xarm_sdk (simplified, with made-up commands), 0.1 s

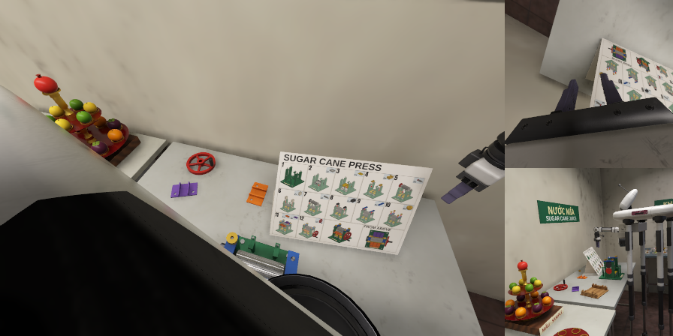R 748 -224 257, 0 0 -100, -86 50 0, 43. Base. Head 34 49. Camera 235 44 666, 54 37 -75, 57 -82 0
arm.set_servo_cartesian([747.7, -224.1, 256.6, -180.0, 0.0, -120.3])
arm.set_gripper_position(331)
base.move(0.0, 0.0, 0.0)
head.move(34.4, 48.7)

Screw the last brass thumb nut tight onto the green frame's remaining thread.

arm.set_servo_cartesian([755.4, -178.3, 299.1, -180.0, 0.0, -109.0])
base.move(-0.3, 0.1, 0.0)
